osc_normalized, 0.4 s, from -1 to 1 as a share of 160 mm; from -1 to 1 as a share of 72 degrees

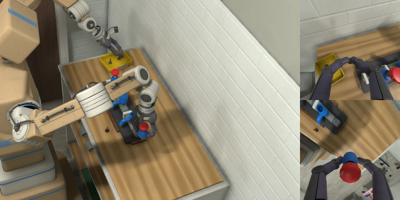R 450 -333 228, 0 0 -100, 62 -78 0, 31, tips 0 -24 145, 0 24 146. L 562 176 184, 64 -20 -74, -29 -96 1, 2, tips 0 9 145, 0 -9 146. Base. Camera -47 -1191 1512, 34 58 -74, 91 -41 10

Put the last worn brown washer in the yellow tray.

[0.000, 0.000, 0.000, 0.000, 0.000, 0.000, 0.75, 0.000, 0.000, 0.000, 0.000, 0.000, 0.000, 0.095, 0.426, -0.251, -0.002, 0.001, 0.090, 1.00, 0.000, 0.000, 0.000, 0.000, 0.000, 0.000, 0.000, 0.000, 0.000]
